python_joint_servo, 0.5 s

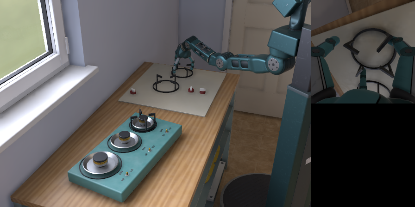R joints -7 67 38 -16 -51 -160, 794 49 50, 27 -4 -96, -95 15 -27, 124, tips 0 -71 152, 61 35 153, -61 35 153. Torso joints 448. Base. Camera -952 1338 1004, 74 -46 -49, -54 -84 -1
arm.servo_j([-0.117, 1.163, 0.667, -0.286, -0.895, -2.801])
arm.gripper.move(0.124)
arm.move_thumb(0.000, -0.071, 0.152)
arm.move_index(0.061, 0.035, 0.153)
arm.move_middle(-0.061, 0.035, 0.153)
torso.move(0.448)
base.move(0.000, 0.000, 0.000)

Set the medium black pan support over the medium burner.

arm.servo_j([-0.116, 1.168, 0.647, -0.289, -0.879, -2.796])
arm.move_thumb(0.000, -0.070, 0.152)
arm.move_index(0.061, 0.035, 0.152)
arm.move_middle(-0.061, 0.036, 0.152)
